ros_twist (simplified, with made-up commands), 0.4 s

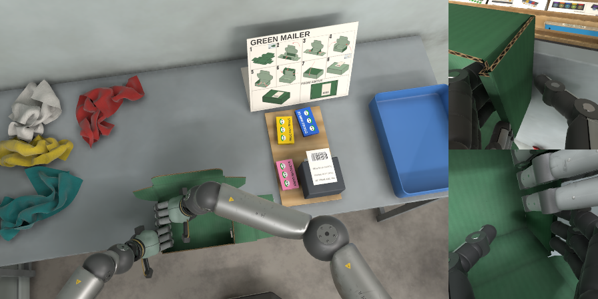R 567 226 72, 4 42 -91, 2 91 42, 62, tips 0 -41 145, 23 40 146, 0 39 146, -23 39 146. L 523 273 36, 32 -37 -87, 13 93 -35, 24, tips 0 22 145, 23 -20 146, 0 -20 147, -23 -20 147. Base. Camera 349 106 1302, 31 -6 -95, -17 -99 0

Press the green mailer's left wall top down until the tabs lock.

right_twist: {linear: {x: 0.003, y: -0.013, z: 0.078}, angular: {x: 0.00, y: 0.00, z: 0.00}}
right_gripper: {position: 0.056}
right_thumb: {thumb_x: 0.000, thumb_y: 0.000, thumb_z: 0.000}
right_index: {index_x: 0.000, index_y: 0.000, index_z: 0.000}
right_middle: {middle_x: 0.000, middle_y: 0.000, middle_z: 0.000}
right_ring: {ring_x: 0.000, ring_y: 0.003, ring_z: 0.001}
left_twist: {linear: {x: 0.002, y: 0.000, z: 0.000}, angular: {x: 0.01, y: 0.01, z: 0.00}}
left_gripper: {position: 0.034}
left_thumb: {thumb_x: 0.000, thumb_y: 0.012, thumb_z: -0.002}
left_index: {index_x: 0.000, index_y: -0.012, index_z: 0.003}
left_middle: {middle_x: 0.000, middle_y: -0.011, middle_z: 0.000}
left_ring: {ring_x: 0.000, ring_y: -0.012, ring_z: 0.000}
cmd_vel: {linear: {x: 0.000, y: 0.000}, angular: {z: 0.000}}
